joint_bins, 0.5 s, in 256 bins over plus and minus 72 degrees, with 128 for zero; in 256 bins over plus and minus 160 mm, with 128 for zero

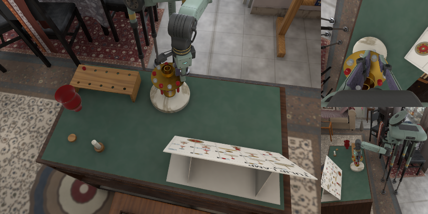R joints -90 109 76 85 72 105 56, 606 376 190, 0 0 -100, 82 57 0, 22. Torso joints 610. Base. Camera 1116 559 920, -41 -25 -88, -37 92 -9

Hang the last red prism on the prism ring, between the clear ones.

129 130 127 125 127 130 129 50 128 128 128 128
